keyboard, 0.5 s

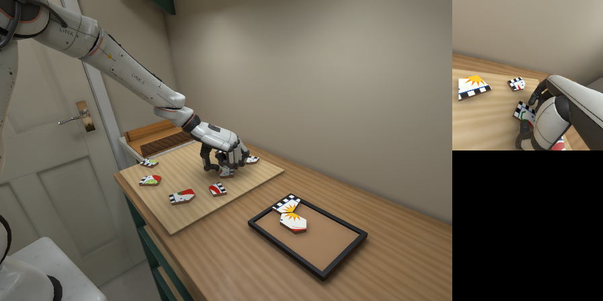R -47 437 747, 3 100 0, 100 -3 -5, 27, tips 24 33 155, 24 100 156, 9 62 105, -14 57 94, -30 56 85. Base. Camera 455, -5 44 90, 99 11 0

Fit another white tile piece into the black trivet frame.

> f2 x9 thumb 0 7 -1 index 0 -5 0
